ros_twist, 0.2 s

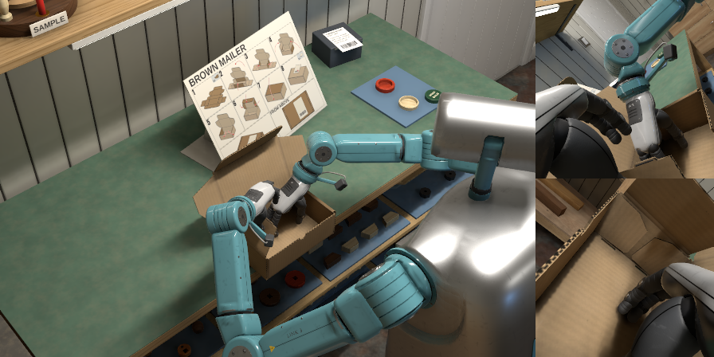R 550 61 797, 1 0 -100, 15 99 0, 56, tips 15 11 124, 21 82 125, 5 83 125. L 516 152 931, 17 -33 -93, -41 83 -37, 57, tips 14 -11 124, 21 -82 125, 4 -83 125. Base. Camera -402 927 2197, 55 -47 -69, -65 -76 -1

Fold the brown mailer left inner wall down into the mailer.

right_twist: {linear: {x: 0.000, y: 0.000, z: 0.000}, angular: {x: 0.00, y: 0.00, z: 0.00}}
right_gripper: {position: 0.054}
right_thumb: {thumb_x: 0.000, thumb_y: 0.000, thumb_z: 0.000}
right_index: {index_x: 0.000, index_y: 0.000, index_z: 0.000}
right_middle: {middle_x: 0.000, middle_y: 0.000, middle_z: 0.000}
left_twist: {linear: {x: -0.001, y: -0.004, z: -0.008}, angular: {x: 0.02, y: 0.00, z: 0.02}}
left_gripper: {position: 0.055}
left_thumb: {thumb_x: 0.005, thumb_y: -0.001, thumb_z: 0.000}
left_index: {index_x: 0.000, index_y: 0.000, index_z: 0.000}
left_middle: {middle_x: 0.000, middle_y: 0.000, middle_z: 0.000}
cmd_vel: {linear: {x: 0.000, y: 0.000}, angular: {z: 0.00}}
